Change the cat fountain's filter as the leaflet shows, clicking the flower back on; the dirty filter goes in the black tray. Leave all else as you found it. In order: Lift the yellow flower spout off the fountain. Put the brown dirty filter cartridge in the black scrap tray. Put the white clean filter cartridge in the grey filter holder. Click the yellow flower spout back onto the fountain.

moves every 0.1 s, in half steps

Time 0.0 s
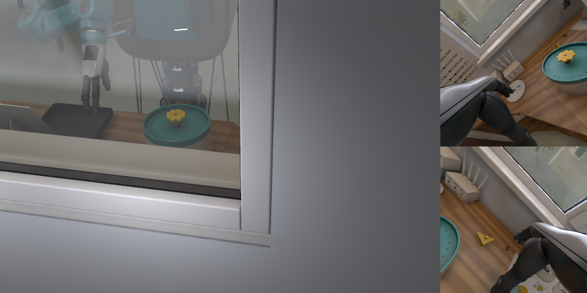C537 R419687561500600500484500401096t515488623i521606624m504606625e369664628 L522686584500600500516500599096t515512623i521394624m504394625e567681650

hold
R500506500e504512501 L500506500
R500520500e513538501 L500518500e508508499
R501536499e518562500 L500534497e515520498
R501548499e520576499 L500548497e514530499
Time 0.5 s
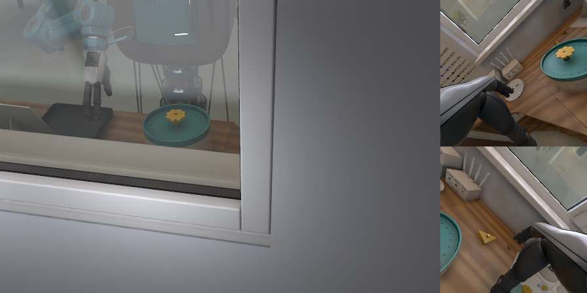C537 R420693561500600501484501401096t515488623i521606624m504606625e371672628 L522692584500600500516500599096t515512623i521394624m504394625e568683650

R499556499501500501500e518580500 L500558497503500500500e510538504
R500552500e516572500 L500558497e506540500
R500546500e513566498 L498556496504500498500e501542496
R500540500e511560494 L498554496506500500500e499542492
R500540500e512562495 L500556494506500500500e498544493
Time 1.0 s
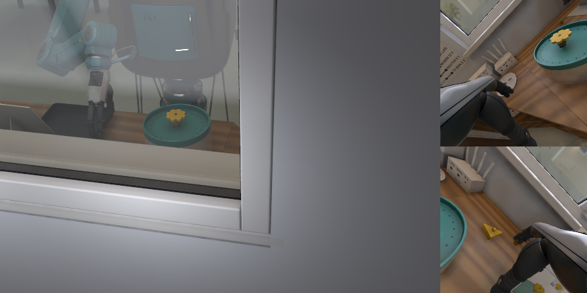C537 R419706561500600501484501401096t515488623i521606624m504606625e375691628 L522708583501600504516496599096t515512623i521394624m504394625e569694650

R499538499e514562496 L500556494506500500500e500544494
R500534500e518562495 L498552496506500500500e499540492
R501524501e521556492 L500538497e502536486
R501508501499500499500e520536496 Le501522490
Re511514499 L500502500
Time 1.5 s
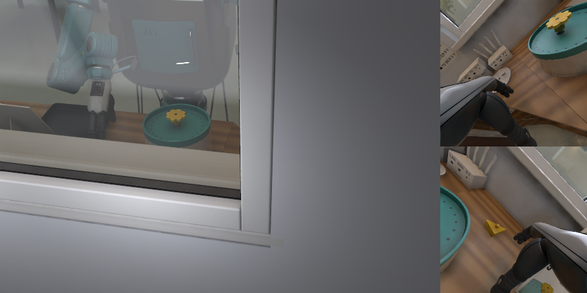C537 R420712561501600500484500401096t515488623i521606624m504606625e380706626 L522717582501600507516493598096t515512623i521394624m504394625e570704647

R500496503499500501500
hold
hold
R509500508497492500500t500502501i500498501m500497500e486498504 L488482492500504500500t500498501i500502501m500503500
R519496517492482501500t500508501i500492501m500492500e472496507 L472464480500508500500t500492501i500508501m500508500e506472442
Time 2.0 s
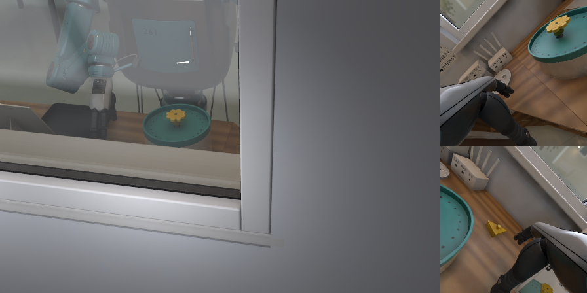C537 R421711563500600497490497401096t515491624i521603625m504603625e377705627 L519713580501600507519493598096t515509624i521397625m504397625e570701641

R524494524486474501500t500511501i500489501m500488500e470502513 L450460466499516499500t500489501i500511501m500512500e502464416
R529494528484468500500t500512501i500487500m500488500 L432468456497520500500t500488500i500513500m500512500
R532494531484466500500t500512500i500489500m500488500 L422474452497524503500t500488500i500511500m500512500
R532494531483468498500t500512500i500489500m500488500 L415478457497526503500t500497500i500501500m500501500
R533492529484468497500t500511500i500488500m500488500 L410480469496526502500t500492501i500504501m500503500e446494425
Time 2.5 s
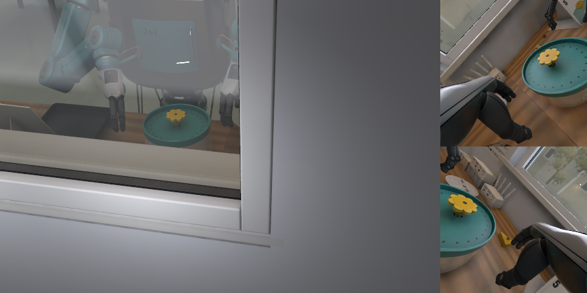C537 R429709570503599483517483403064t515507624i521586626m504586625e373708631 L501707570502600505537495593072t515496624i521410626m504409625e562699622

R530494529484466497500t500512500i500488500m500488500 L405480480496526502500t500496500i500503500m500504500e451484432
R530492529484466494500t500511500i500488500m500488500 L406480491497526503500i500503500m500503500
R530492529484468494500t500510500i500488500m500488500 L405480501497526503500t500494500i500503500m500502500
R530492529485468492500t500509500i500493500m500489500 L404480509497526503500t500501500i500501500m500502500
R530494529485468492500t500509500i500494500m500495500 L407480511497526503500t500498500e441488458
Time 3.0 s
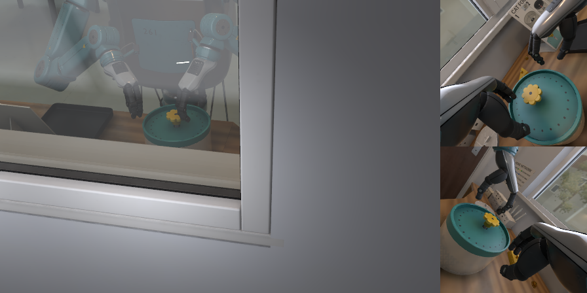C537 R438707577515595471544468416032t515522625i521569626m504569625e367710638 L475701569502600502559498581062t515490625i521414626m504413625e545697606

R529494528487468491500t500503500m500496500 L424484513497522503500t500502500e461478465
R529494528487466491500t500504500 L444488512497514503500e472484475
R529492528487466488500t500503499i500497499m500497499 L471494506499508501500
R527494527487468488500t500502500i500499500m500499500 L490498502
R525494523490474491500 Lt500501500
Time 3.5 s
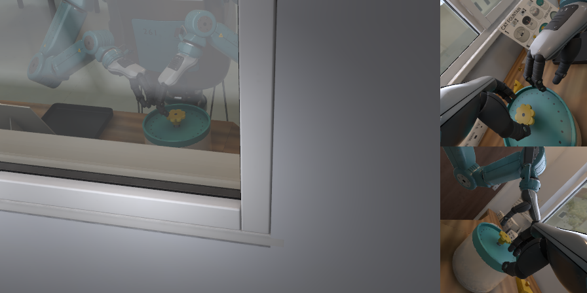C537 R446705584532588466562453437023t515527624i521566625m504566625e360710644 L465699571501600500566499575062t515491625i521414626m504414625e538694600

R519496517494480492500m500501500
R510500509497488495500
hold
R500500500
hold
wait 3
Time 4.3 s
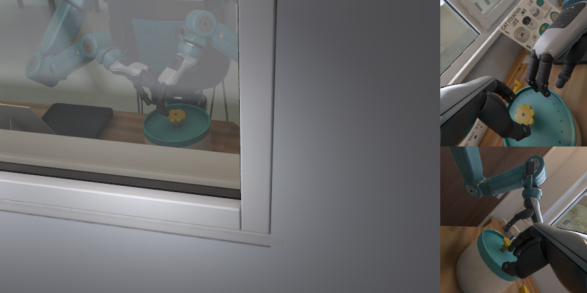C537 R448704586538587467565450443024t515527625i521566626m504566625e358710646 L465699571501600500566499575063t515492625i521414626m504414625e538694600

R500516497 L501518499
R500530497 L500536497500500503500t500498500i500501500m500503500
R500536500 L501538499t500496500i500503500m500505500
R500534500t500504500i500497500m500498500 L501528499m500505500
R499530499t500506500i500494500m500496500 L500514500t500496500i500504500m500505500
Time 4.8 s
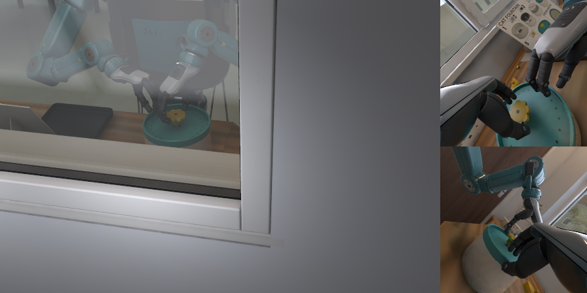C537 R448711586538587467565450443024t515527625i521566626m504566625e358712650 L465706570499600500566500575057t515489625i521416626m504418625e540697604

R500522500t500506500 Lt500496500i500504500m500505500
Rt500506500i500494500m500496501 Lt500496500i500504500m500505500
R500504500t500505500i500494500m500496501 L500500500t500496500i500505500m500505500
Rt500505500i500494500m500495500 Lt500496500i500505500m500505500
R500500500t500505500i500494500m500494500 Lt500501500i500506500m500500499
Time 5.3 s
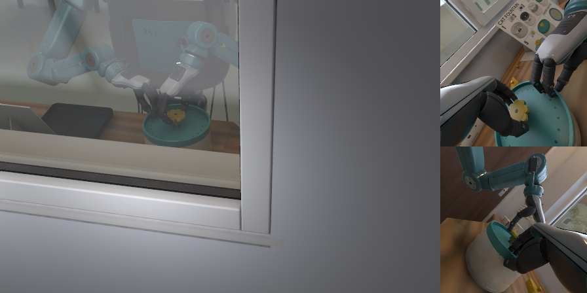C537 R448714586538587467565450443008t515536625i521557626m504560626e358713651 L465706570499600500566500575047t515485625i521423626m504424626e540698604

Rt500505499i500498499m500494499 Li500506500m500499500
Rt500501500i500499499m500494500 Lt500496499i500503499m500502499
Rt500503499i500495499m500499499 Lt500491499i500505499m500504500
Rt500507497i500492498m500498498 Lt500488498i500507498m500505499
R500504500t501512496i499490497m500497498 Li500508499
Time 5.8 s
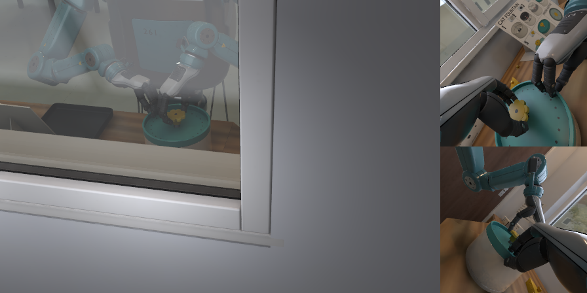C537 R448714586538587467565450443004t515537625i522555626m504556626e358713651 L465706570499600500566500575045t515484624i521424625m504424625e540698604

R500506500t501513495i499490496 Li500509499m500505499
R500506500t501512496 Lt501490499
Ri499491497
Lm500505499
hold
Lt502486498i499510498m500506499
Lt503474494i499518495m500510497
Lt504463489i499525493m500514496
L500494500i499525493
L500486500t504463488i499526492m500515495
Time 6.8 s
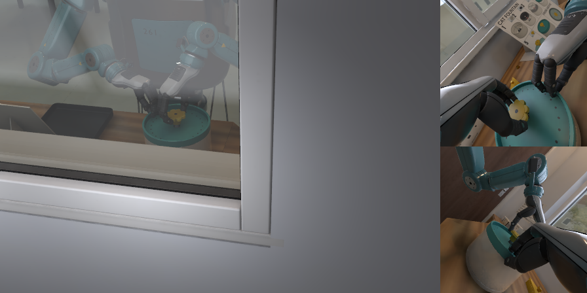C537 R448714586538586467565450443002t515538624i521555626m504556625e358713651 L465706570499600500566500575042t515483624i521426625m504426625e540697604

L500480500t504463488
L500480500t503465489i500524493m501513496
L500474500t502473493i500519495m501510497
L500470500
L500480500i499519496
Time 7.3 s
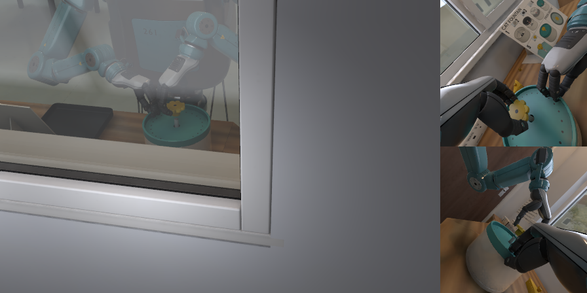C537 R448714586538586467565450443002t515538624i521555626m504556625e358713651 L465699571499600500566500575042t515483624i521426625m504426625e539694601

hold
hold
hold
hold
L521490489500498500500
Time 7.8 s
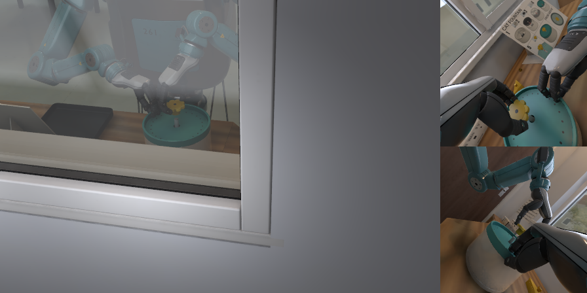C537 R448714586538586467565450443002t515538624i521555626m504556625e358713651 L465699570499600500566500575042t516483624i521426626m504426625e538694600

L541482478500494500500
L565496466500492500500
L580516456500490500500
L586530454500490500500
L582538455500490500500t502469492i500521494m501511497
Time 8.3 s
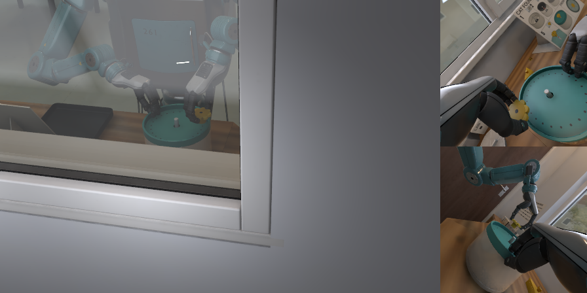C537 R448714586538586467565450443002t515538624i521555626m504556625e358713651 L484701560499600500560500580042t516483624i521426626m504426625e551693606

L573548460500492500500t502466490i500524493m501513496
R500502500 L560556468500492500500t503462488i499526492m501514496
R500486500 L544564478m500514496
R500466500 L529570483499496499500
R500452500 L516568491t502469492i500521495m500511497
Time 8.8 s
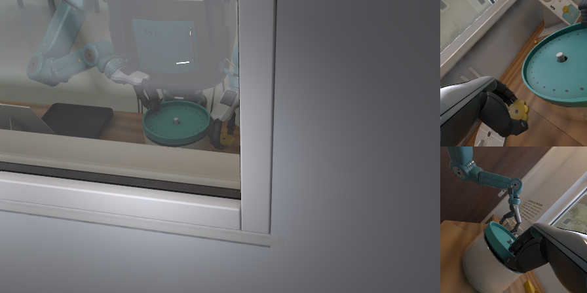C537 R448710586537587467565450443003t515538624i521555626m504556626e358712649 L497718553499600500556500583042t515483624i520426625m504426625e561696617

R500448500 L508564497t501473493i500518495m500510497
R496446496 L503560500
R492444491 L500552500500500500500
R481450473 L499538501
R468460455500504500500 L499524501t501479496i500513497m501507498
